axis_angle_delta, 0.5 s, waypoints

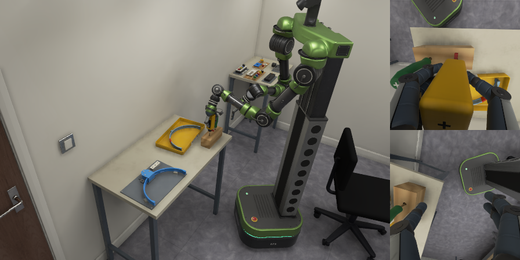R 297 -124 1011, 0 0 -100, -98 19 0, 109, tips 0 -64 146, 12 63 147, -12 62 147. L 523 -52 1017, -2 -6 -100, 64 76 -6, 35, tips 0 24 143, 12 -28 147, -12 -28 147. Base. Camera 789 1637 2132, -8 -82 -57, -100 7 4

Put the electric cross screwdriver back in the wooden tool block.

right position: 0.0 0.0 0.0; rotation: -0.37 -0.93 0.03 0.1; thumb: 0.0 0.1 0.0; index: 0.0 0.0 0.0; middle: 0.0 0.0 0.0
left position: 0.0 0.1 -1.1; rotation: 0.02 0.00 1.00 4.4; gripper: 2.0; thumb: 0.0 -3.7 -2.0; index: 0.0 3.4 -1.4; middle: 0.0 3.5 -1.4
base: 0.0 0.0 0.0
